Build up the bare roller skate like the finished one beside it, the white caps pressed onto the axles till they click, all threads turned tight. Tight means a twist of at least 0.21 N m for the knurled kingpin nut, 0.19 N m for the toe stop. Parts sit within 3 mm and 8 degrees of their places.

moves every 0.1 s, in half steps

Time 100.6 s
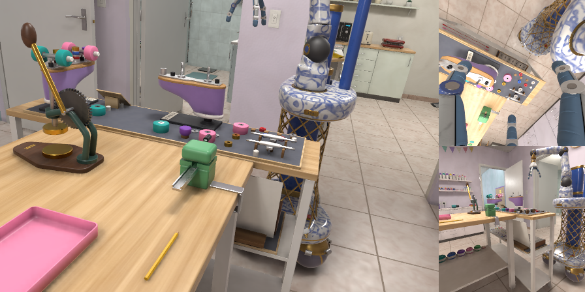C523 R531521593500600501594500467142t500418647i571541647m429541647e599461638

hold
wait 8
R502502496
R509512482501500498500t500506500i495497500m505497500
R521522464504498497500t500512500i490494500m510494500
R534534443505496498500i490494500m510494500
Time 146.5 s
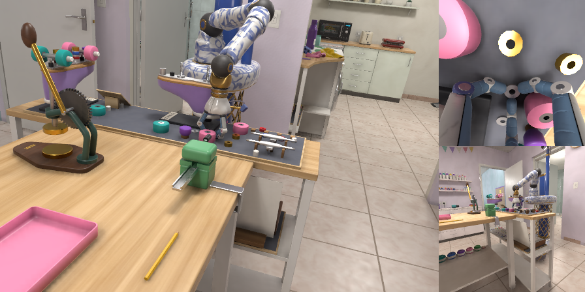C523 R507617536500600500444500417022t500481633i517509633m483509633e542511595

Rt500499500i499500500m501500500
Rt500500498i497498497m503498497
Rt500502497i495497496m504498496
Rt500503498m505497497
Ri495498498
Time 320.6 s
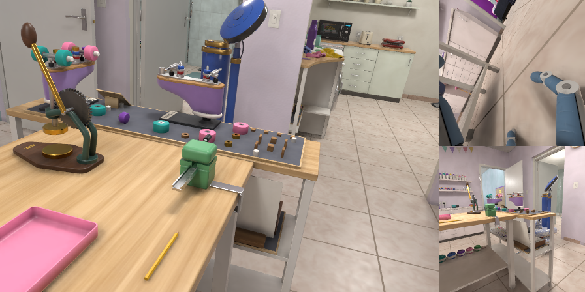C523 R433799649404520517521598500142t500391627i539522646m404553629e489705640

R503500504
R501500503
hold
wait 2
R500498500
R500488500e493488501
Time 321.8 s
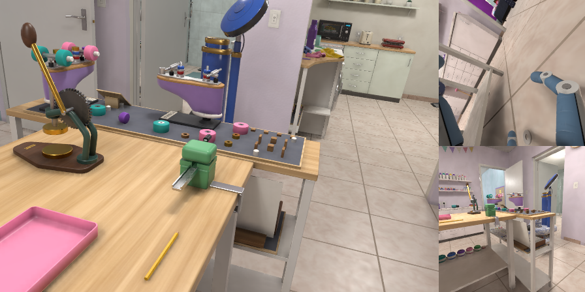C523 R434788650404521519521598500142t500391627i539522646m405555629e488694639

R500460500e500460500
R499464497e500464500
R498464499e500464500
R500462500e500462500
R500464500e500464500
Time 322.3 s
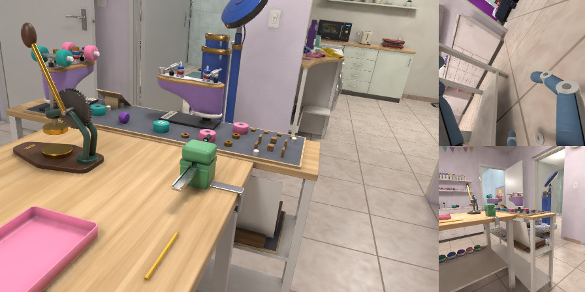C523 R434777649404521519521598500142t500391627i539522646m405555629e488683639

R500466500e500466500
R500466500e500466500
R500466500e501468503
R500470500e500470504
R500478500e499478506
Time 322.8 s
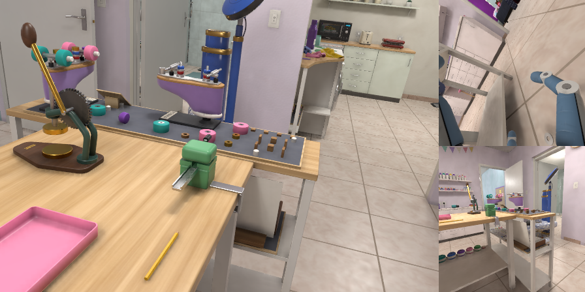C523 R434768649404520519521598500142t500391627i539522646m405555629e488674639

R500490500
hold
hold
hold
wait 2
Rt500503503i505503502m503498503
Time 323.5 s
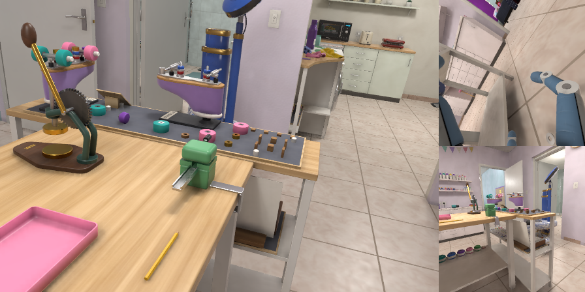C523 R434767649404520519521598500142t500391627i539522646m405555629e488673640

Rt500512510i515509503m511494509
Rt500521516i525515502m519489515
Rt500523516i527516499m521488515
Ri519511497m516491510
hold
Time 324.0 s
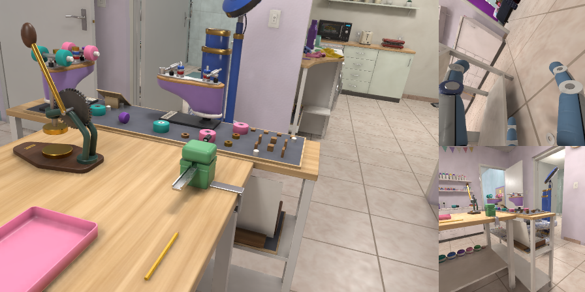C523 R434766649404520519521598500142t500416646i569540648m427543645e488673640

hold
hold
R500506491497500492500t500503500i498499500m503498501
R498514483496500482500t500509500i493496500m508495500
R497520476493502474500t500512500i490494500m511493500
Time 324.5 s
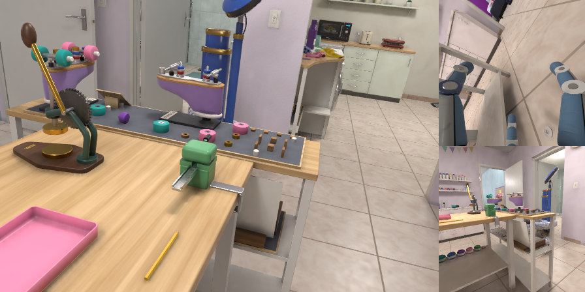C523 R433769647406530519530595498137t500424647i566538647m434538647e486671639

R496524469492502469500t500511500i491494500m510494500
R496528469491502466500t500508500i491495500m510494500
R496528469492504464500t500506500i491495500m510494500
R496528469491504461500t500505500i491495500m510494500
R496528469490502463500t500505500i491495500m510494500
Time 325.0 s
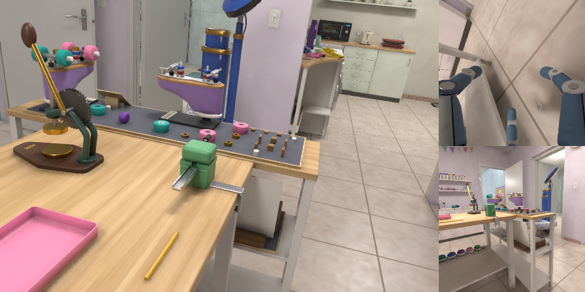C523 R433778638422560518559580489106t500436647i552530647m449529647e475661636

R497528471490502463500t500507500i491494500m510494500e442472504
R497530476490502463500t500508500i491494500m510494500e437476508
R497530476490502463500t500509500i490494500m510494497
R498530478490502463500t500508500i490494496m510494493
R499530481490502463500t500508500i490494493m510494490
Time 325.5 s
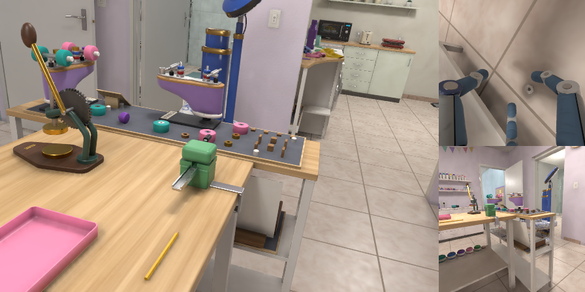C523 R433787631448584512582554481075t500448647i538522645m465520642e460655638

R499530484490504463500t500508500i490494489m511494489
R499530484490504463500t500510496i490494489m510494492
R500532487490502463500t500512491i490495492m510495495
R501532489490502463500t500512489i491495496
R500530491490502463500t500512489i498499498
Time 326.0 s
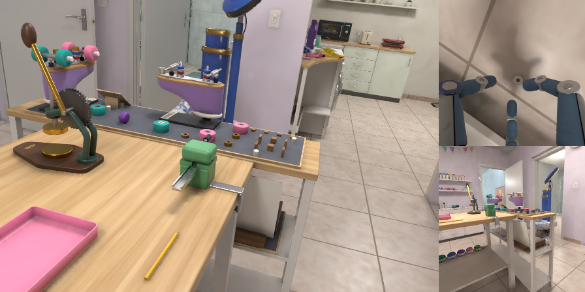C523 R435796627480598505595521475042t500465637i523513633m478513633e443657647

R499528493492502469500t500510494i496498500
R499522493493502474500t500508497i498499500
R502516496494502481500t500506499
R501510498495502488500t500496502i498499499m502498499
R500506500497500492500t500498500i492496496m508495496
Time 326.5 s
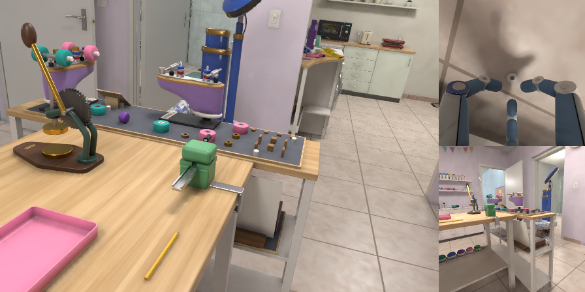C523 R435801625499600500596501473034t500472634i521512632m480512632e431664658

R500504500498500495500t500503500i499500500m500500501
Rm498501501
Rt500504499
Ri502501501
hold
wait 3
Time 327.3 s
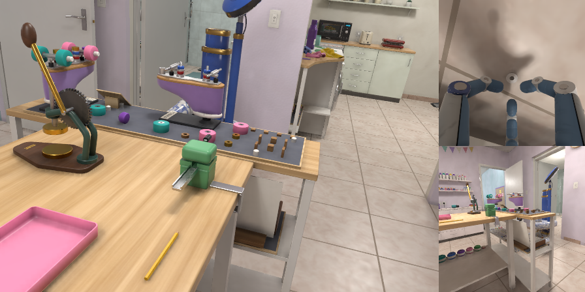C523 R435801625500600500596500473031t500476633i520512633m479512632e430666660

R502522501
R503542499
R504548497
R502544496
R500532500
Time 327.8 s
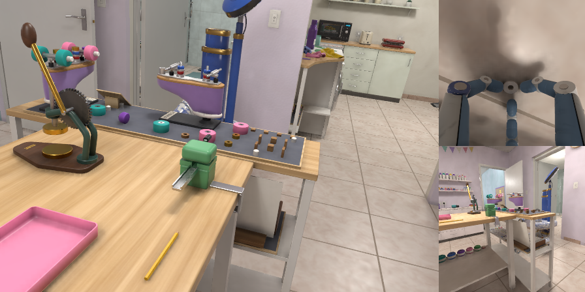C523 R436812625500600500596500473031t500476633i520512633m479512632e434677663

R500520500
R500512500
R500506500
hold
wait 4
Rt500505500i496497500m504498500
